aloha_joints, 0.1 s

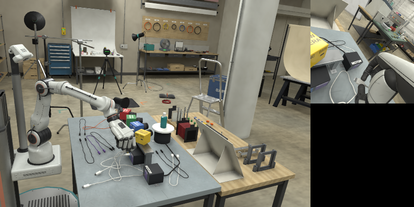R joints 41 8 94 -27 49 9, 530 -429 144, 1 -1 -100, 55 -83 2, 3, tips 24 48 154, 26 81 156, 9 63 89, -14 60 80, -31 59 72. Torso joints 309. Base. Camera 191 -1573 836, 38 87 -31, 92 -38 8
[0.715, 0.135, 1.632, -0.464, 0.863, 0.165, 0.02, 0.024, 0.048, 0.154, 0.026, 0.081, 0.156, 0.009, 0.063, 0.089, -0.014, 0.060, 0.080, -0.031, 0.059, 0.072, 0.309, 0.000, 0.000, 0.000]

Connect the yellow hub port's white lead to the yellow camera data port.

[0.660, 0.146, 1.617, -0.514, 0.863, 0.258, 0.00, 0.028, 0.070, 0.144, 0.030, 0.061, 0.145, 0.009, 0.063, 0.091, -0.014, 0.060, 0.080, -0.031, 0.059, 0.074, 0.309, 0.000, 0.000, 0.000]
